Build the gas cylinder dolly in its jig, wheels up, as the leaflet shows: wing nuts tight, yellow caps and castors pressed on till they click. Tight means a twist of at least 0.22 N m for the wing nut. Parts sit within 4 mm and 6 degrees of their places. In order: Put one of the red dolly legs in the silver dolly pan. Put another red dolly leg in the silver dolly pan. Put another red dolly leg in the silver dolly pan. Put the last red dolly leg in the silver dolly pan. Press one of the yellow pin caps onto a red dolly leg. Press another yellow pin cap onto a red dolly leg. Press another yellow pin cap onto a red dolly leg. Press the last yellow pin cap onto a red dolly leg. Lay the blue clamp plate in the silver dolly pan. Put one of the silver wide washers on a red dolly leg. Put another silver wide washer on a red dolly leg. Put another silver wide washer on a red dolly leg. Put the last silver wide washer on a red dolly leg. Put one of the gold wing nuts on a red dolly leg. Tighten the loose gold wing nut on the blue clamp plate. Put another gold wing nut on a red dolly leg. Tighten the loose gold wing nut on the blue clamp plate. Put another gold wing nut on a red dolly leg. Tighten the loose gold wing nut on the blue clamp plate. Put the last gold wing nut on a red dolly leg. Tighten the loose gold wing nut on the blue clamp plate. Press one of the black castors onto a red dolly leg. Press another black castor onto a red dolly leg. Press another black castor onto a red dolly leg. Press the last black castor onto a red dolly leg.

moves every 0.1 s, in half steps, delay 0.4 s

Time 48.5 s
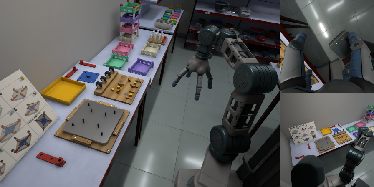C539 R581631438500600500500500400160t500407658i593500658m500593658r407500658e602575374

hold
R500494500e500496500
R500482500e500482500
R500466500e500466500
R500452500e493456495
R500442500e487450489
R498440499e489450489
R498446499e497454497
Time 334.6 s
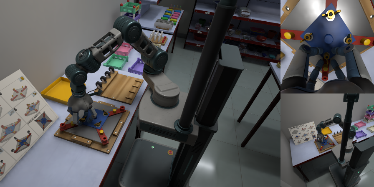C539 R446672410500600500477500403040t500470657i531500657m500529658r471500658e496570448

Rt500504500i496500500m500495500r505500500
Rt500504500i496500500m500495500r505500500
Rt500505500i496500500m500495500r505500500
Rt500505500i496500500m500495500r505500500
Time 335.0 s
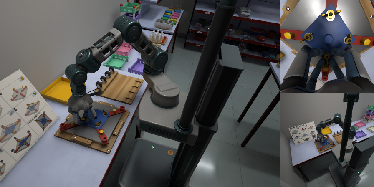C539 R446672410500600500477500403029t500475657i527500657m500523658r477500658e496570448

Rt500505500i496500500m500495500r505500500
Rt500499500i501500501m500494500r501500500
Rt500504498i495500498m500493497r507500497
Rt500509494i487500493m500485491r515500491
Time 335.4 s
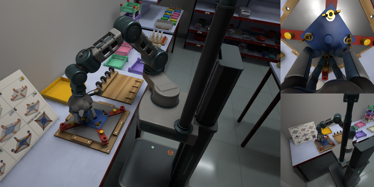C539 R446672410500600500477500403018t500480657i522500657m500517658r482500658e496570448

Rt500511494i485500492m500485490r517500490
R502500501500510500500t500511495m500484490r517500490
R502498501500546500500t500511495i488500494m500482490r518500490e506506502
R502498501500584500500t500512494i486500492m500480488r520500488
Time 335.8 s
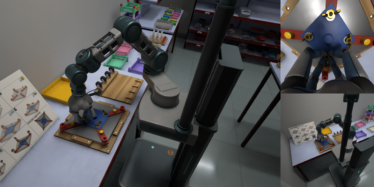C539 R446672410500600500477500403014t500481657i519500657m500515658r484500658e496570448

R502498501501604498500t500513493i485500491m500479487r521500487
R503498499499608497500i485500492
R503498499500606500500e504506500
R503498499500606500500
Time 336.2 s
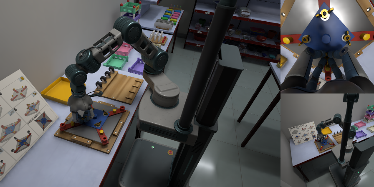C539 R446672410500600500457500410012t500483656i515500655m500514657r485500657e496571448

R503498499500606500500
R503498499498602499500
R503498499498578499500
R503498499500550500500
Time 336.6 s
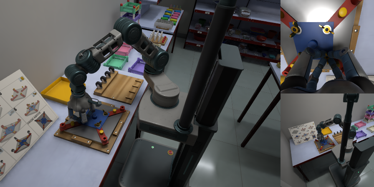C539 R446672410500600500407500464011t500484656i515500655m500514657r485500657e496572449

R503498497500524500500
hold
hold
R500500500500500500500
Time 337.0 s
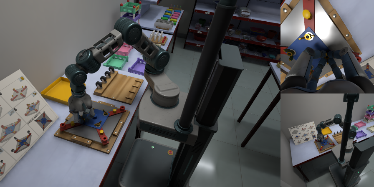C539 R446672410500600500403500526011t500484656i515500655m500514657r486500657e496572449

hold
hold
hold
hold
R501498498500488500500t500507497i492500496m500488494r512500494
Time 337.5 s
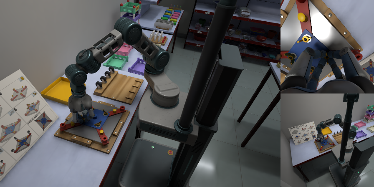C539 R446672410500600500405500533011t500484656i515500655m500514657r486500657e496572449

R501496496500478500500t500501500i499500500m500499500r501500500
R501498496500482500500t500498500i502500500m500502500r498500500
R503494497t500496500i504500500m500504500r496500500
R503476499t500494500i507500500m500508499r493500499
R500460500498498499500i507500501m500509499r492500499
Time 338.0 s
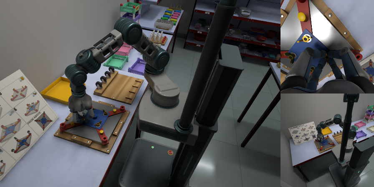C539 R446672410500600500405500530012t500484656i515500655m500514657r486500657e496572449

R498462499500482500500i504500502m500507500r494500500
R500478500500464500500t500498501i502500502m500503501
R500492500500442500500
R499498502500426500500i501500500
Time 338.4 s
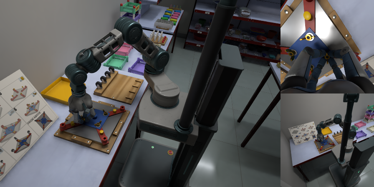C539 R446670410500600500402500522020t500480656i519500655m500519657r481500657e497571449

R499500502500416500500i501500500m500499500
R500500500500414500500e500502500
R501500498500414500500
R500500500500414500500
